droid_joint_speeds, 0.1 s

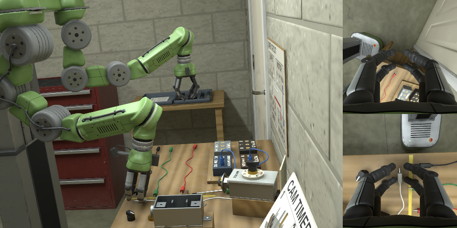R joints 9 -38 77 61 115 151 18, 358 -249 28, -23 0 -97, 1 100 0, 16, tips 18 -16 147, 18 16 147, -18 17 147, -18 -16 146. L joints 23 -11 87 42 65 -161 -115, 466 386 177, -3 8 -100, 94 34 0, 16, tips 18 16 147, 18 -16 147, -18 -16 147, -18 17 147. Torso joints 765. Base. Camera 649 -1298 544, -15 96 -25, 99 12 -10

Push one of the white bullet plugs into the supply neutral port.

[0.00, -0.01, -0.04, -0.02, 0.14, -0.17, 0.13, 0.87, 0.000, 0.000, 0.000, 0.000, 0.000, 0.000, 0.000, 0.000, 0.000, 0.000, 0.000, 0.000, 0.00, 0.00, 0.03, -0.02, 0.01, -0.01, 0.01, 0.87, 0.000, 0.000, 0.000, 0.000, 0.000, 0.000, 0.000, 0.000, 0.000, 0.000, 0.000, 0.000, -0.005, 0.000, 0.000, 0.00]
